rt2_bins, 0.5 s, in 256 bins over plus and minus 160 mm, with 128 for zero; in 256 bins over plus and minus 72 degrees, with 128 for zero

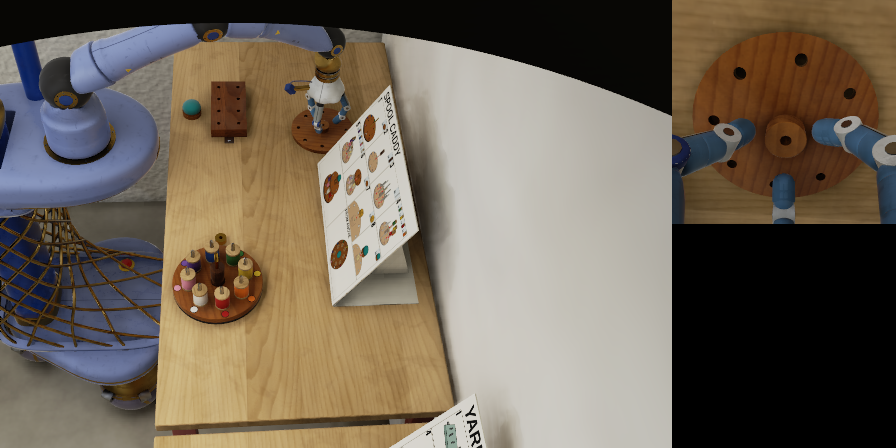R 632 157 43, 0 0 -100, 39 92 0, 48, tips 0 -32 146, 27 16 147, -27 16 147. Base. Camera 464 -1356 1512, 10 62 -78, 100 -6 7

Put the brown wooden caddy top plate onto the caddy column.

0 128 128 117 128 128 128 199 128 135 128 123 125 128 134 125 128 128 128 128
